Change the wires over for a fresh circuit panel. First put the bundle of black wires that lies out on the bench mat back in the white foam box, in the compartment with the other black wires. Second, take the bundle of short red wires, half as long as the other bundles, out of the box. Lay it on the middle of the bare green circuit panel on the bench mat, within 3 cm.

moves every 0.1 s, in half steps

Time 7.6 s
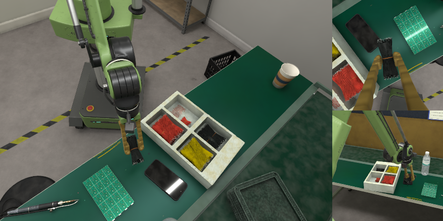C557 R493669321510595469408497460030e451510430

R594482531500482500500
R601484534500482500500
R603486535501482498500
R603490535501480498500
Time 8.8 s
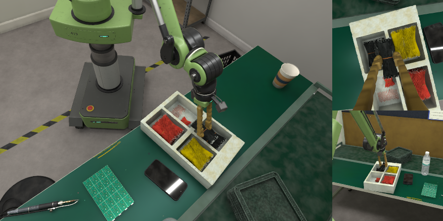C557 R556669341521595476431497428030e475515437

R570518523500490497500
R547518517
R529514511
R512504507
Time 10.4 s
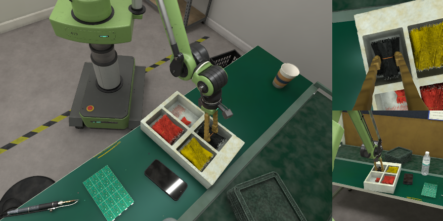C557 R564683344523594476433498426041e486525431

hold
hold
R500496503
R499488504
R495478506
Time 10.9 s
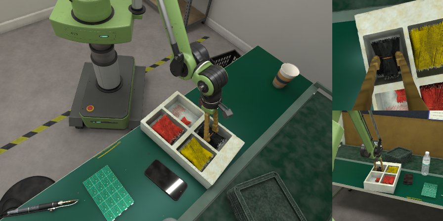C557 R564682344523594476433498426042e485524432

R490462510
R484450515500500500471
R470448528
R454458536502500501500
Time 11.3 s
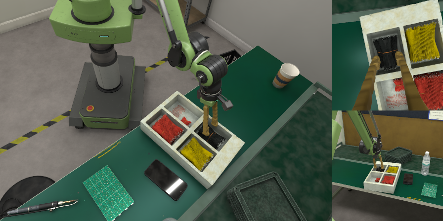C557 R560674347523594476433498426040e480517437

R435474544503502500500
R425488549
R428496544503502500500
R441498536
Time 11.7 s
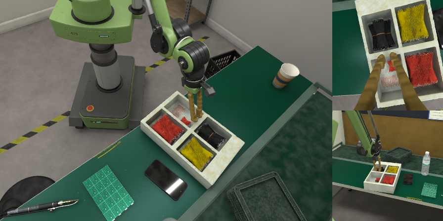C557 R546670356523595478432499427013e471510443

R458500527
R473500520
R489500509
hold
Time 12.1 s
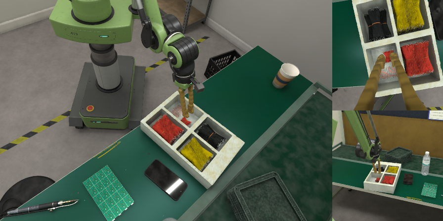C557 R539671360523595478432500427013e469508445

hold
R500510500500502500500
R500522500
R501540498500504500500
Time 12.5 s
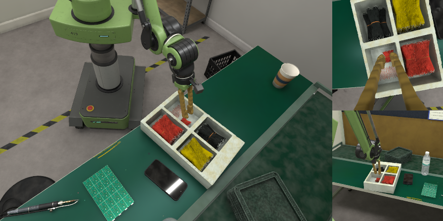C557 R539673360523595478431500427013e470509443

R503550500500504500500
R503546500500504500500
R500532500
R499522502
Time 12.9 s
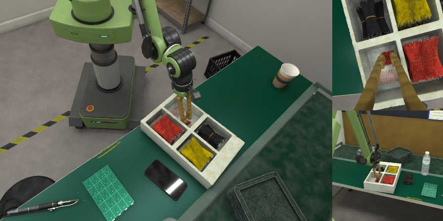C557 R540682360523595477429500429013e475514437

R500516503
R505508506
R507504510
R512504514
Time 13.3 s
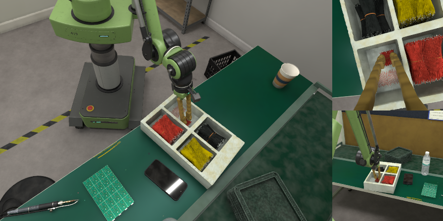C557 R540684361522595477429500429013e476515437

R514504515
R515504513
R513502512
R509496509
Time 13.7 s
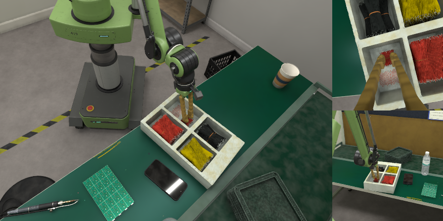C557 R542684363522595477429499429013e477515438

R504490505501500498535
hold
R500494500
hold
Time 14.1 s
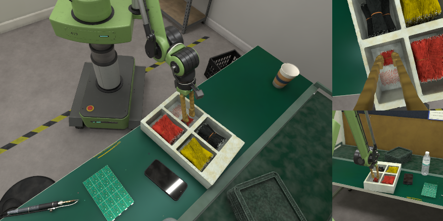C557 R543683363523595478429500429025e477515438

hold
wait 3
R500498503
hold
hold
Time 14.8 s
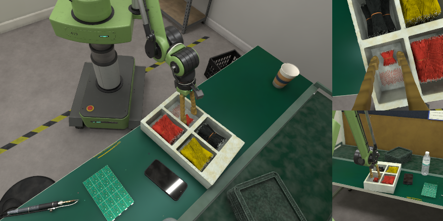C557 R543683363523595478429500429048e477515439

R500508503
R500520503
R500526503
R502524501
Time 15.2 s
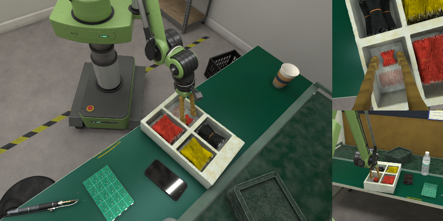C557 R543687363523595478429500429048e478517436

R500514503
hold
hold
R500498500500500500477
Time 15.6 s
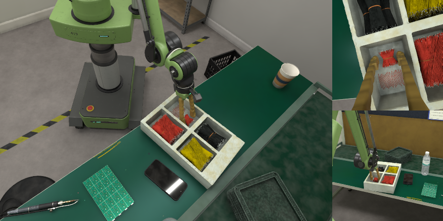C557 R543689363523595478429500429048e480518435

hold
hold
hold
hold
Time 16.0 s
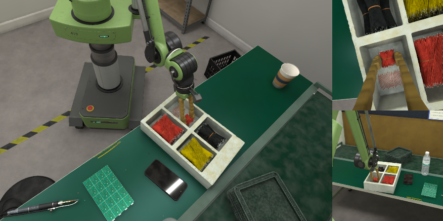C557 R543689363523595478429500429034e479518435

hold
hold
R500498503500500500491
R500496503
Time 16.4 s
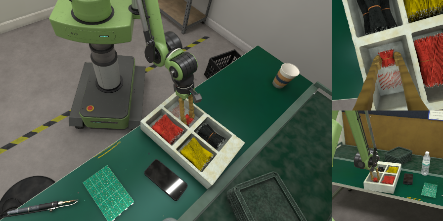C557 R543689363523595478429500429033e480518435

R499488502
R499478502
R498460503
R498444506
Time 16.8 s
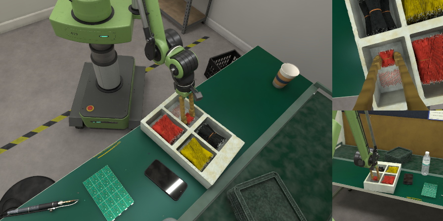C557 R542684363523595478429500429032e477515438

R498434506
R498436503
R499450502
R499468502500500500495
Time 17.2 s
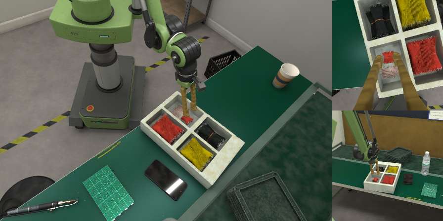C557 R542672364522595478429500429024e471508445

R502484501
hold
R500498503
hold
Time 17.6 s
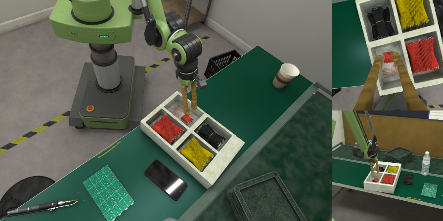C557 R542670364522595478429500429025e470507446

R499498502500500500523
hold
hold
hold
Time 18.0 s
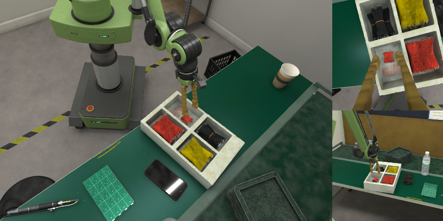C557 R542670364522595478429501429046e470507446

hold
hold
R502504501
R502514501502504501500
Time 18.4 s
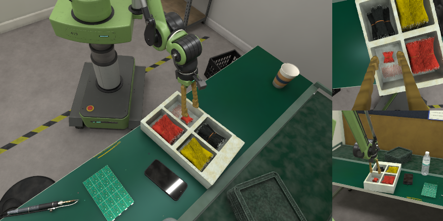C557 R542671364522595478429501429048e470508446

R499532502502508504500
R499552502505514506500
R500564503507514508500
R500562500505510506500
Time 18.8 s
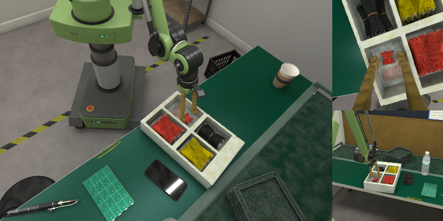C557 R542682364517597480423500436048e476513440

R499548502503506502500
R500534503
R500522503
hold
